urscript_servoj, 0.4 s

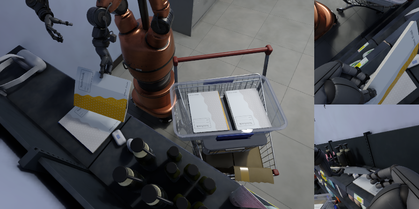R joints 11 11 3 106 60 66 -41, 433 -90 1265, -35 84 -40, 91 40 5, 81, tips 13 -10 103, 18 89 104, 3 90 105, -11 90 102. L joints -69 21 -69 105 -19 38 -155, 526 217 1222, 91 22 -35, 35 0 93, 1, tips 13 -41 103, 18 -55 104, 4 -54 105, -10 -52 101. Torso joints 161. Camera 736 710 1757, -36 -36 -86, -57 81 -10
servoj([0.1895, 0.1943, 0.0491, 1.8470, 1.0435, 1.1451, -0.7134]) # right
rq_move(0) # right
set_thumb([0.013, -0.010, 0.103]) # right
set_index([0.018, 0.089, 0.104]) # right
set_middle([0.003, 0.090, 0.105]) # right
set_ring([-0.011, 0.090, 0.102]) # right
servoj([-1.2118, 0.3679, -1.1992, 1.8320, -0.3387, 0.6657, -2.7105]) # left
rq_move(251) # left
set_thumb([0.013, -0.041, 0.103]) # left
set_index([0.018, -0.055, 0.104]) # left
set_middle([0.004, -0.054, 0.105]) # left
set_ring([-0.010, -0.052, 0.101]) # left
set_torso([0.161])

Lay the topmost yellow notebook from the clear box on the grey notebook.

servoj([-0.5518, 0.4208, -0.5285, 1.5481, -0.3204, 0.6861, -3.0138]) # left
rq_move(255) # left
set_thumb([0.014, -0.062, 0.090]) # left
set_index([0.018, -0.042, 0.100]) # left
set_middle([0.004, -0.048, 0.102]) # left
set_ring([-0.010, -0.049, 0.100]) # left
